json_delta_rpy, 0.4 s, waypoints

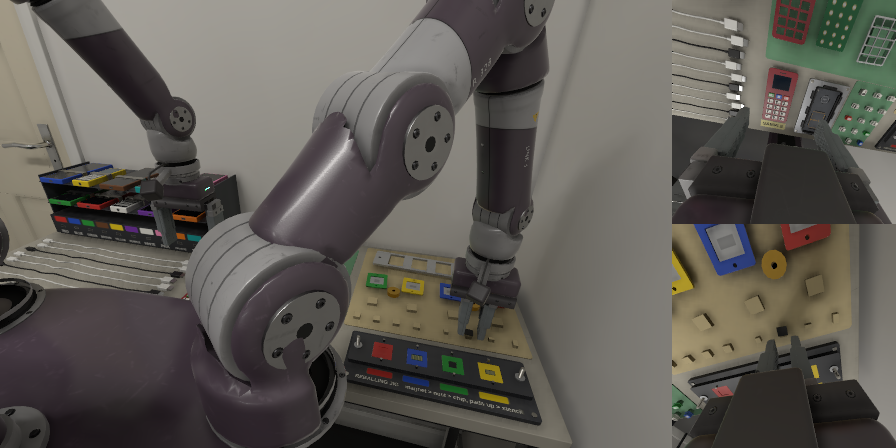R 337 -429 34, 0 0 -100, -14 -99 0, 21. L 332 92 143, 0 0 -100, 0 -100 0, 94. Base. Camera -127 -286 438, 88 19 -44, 22 -98 1

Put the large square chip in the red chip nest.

{"right": {"position": {"x": 0.3, "y": 0.1, "z": -16.5}, "rotation": {"roll": -0.1, "pitch": -0.1, "yaw": -0.3}}, "left": {"position": {"x": -0.2, "y": 0.1, "z": 0.0}, "rotation": {"roll": 0.0, "pitch": -0.1, "yaw": 0.0}}, "base": {"forward": -0.2, "left": -0.1, "turn_left": 0.0}}
